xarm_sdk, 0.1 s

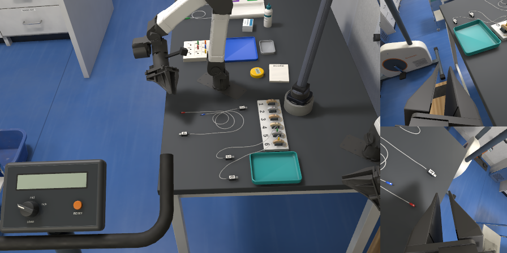R 290 -335 121, 59 55 -59, 78 -18 60, 18. L 295 295 119, 47 -77 -42, -87 -31 -39, 17. Camera 1022 443 1034, -50 -49 -72, -63 77 -8
right.set_servo_cartesian([289.6, -335.1, 121.0, 134.5, -32.2, 105.3])
right.set_gripper_position(201)
left.set_servo_cartesian([294.9, 295.4, 118.7, -137.5, -54.9, -107.0])
left.set_gripper_position(198)

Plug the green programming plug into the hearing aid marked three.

right.set_servo_cartesian([284.4, -317.7, 118.8, 142.2, -23.5, 108.8])
left.set_servo_cartesian([285.3, 261.5, 121.7, -132.6, -45.3, -123.9])
